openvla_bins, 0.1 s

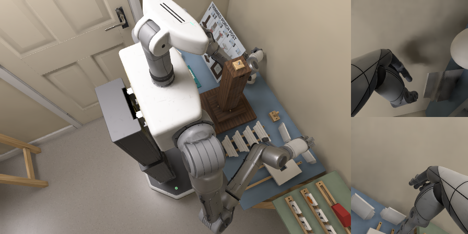R 568 134 1079, 41 18 89, 82 -50 -27, 104, tips 9 -10 133, 25 112 135, 7 113 135, -11 113 131. L 473 -397 1435, -21 -48 85, -91 41 1, 14, tips 15 -30 134, 16 -72 136, 7 -47 80, -11 -43 72. Base. Camera 1997, -8 -36 -93

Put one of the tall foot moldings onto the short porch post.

128 128 128 128 128 128 255 128 128 128 128 128 128 128 128 128 128 128 128 128 128 131 128 127 126 35 128 128 128 128 128 128 128 128 128 128 128 128 128 128 128
